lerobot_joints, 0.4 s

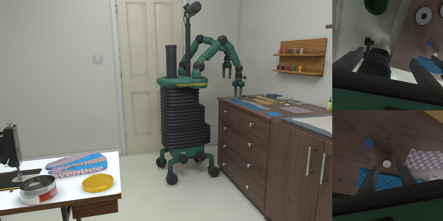R joints 16 36 5 117 -6 27 -28, 437 -278 98, -1 0 -100, 36 -93 0, 44. L joints -29 27 3 95 -2 58 33, 449 -39 259, 0 0 -100, 0 -100 0, 110. Torso joints 652. Base. Camera -884 -2353 520, 27 94 -23, 96 -28 -3
{"right_j1.pos": 15.9, "right_j2.pos": 36.4, "right_j3.pos": 4.6, "right_j4.pos": 116.8, "right_j5.pos": -6.1, "right_j6.pos": 27.2, "right_j7.pos": -28.0, "right_grip.pos": 40, "left_j1.pos": -28.9, "left_j2.pos": 26.5, "left_j3.pos": 3.2, "left_j4.pos": 95.3, "left_j5.pos": -1.8, "left_j6.pos": 58.2, "left_j7.pos": 32.7, "left_grip.pos": 100, "t1.pos": 652.2, "forward.pos": 0.0, "left.pos": 0.0, "turn_left.pos": 0.0}

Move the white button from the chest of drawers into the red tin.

{"right_j1.pos": 15.7, "right_j2.pos": 37.1, "right_j3.pos": 4.7, "right_j4.pos": 117.0, "right_j5.pos": -6.2, "right_j6.pos": 26.0, "right_j7.pos": -27.9, "right_grip.pos": 40, "left_j1.pos": -28.9, "left_j2.pos": 26.5, "left_j3.pos": 3.2, "left_j4.pos": 95.2, "left_j5.pos": -1.7, "left_j6.pos": 58.3, "left_j7.pos": 32.7, "left_grip.pos": 100, "t1.pos": 652.2, "forward.pos": 0.0, "left.pos": 0.0, "turn_left.pos": 0.0}
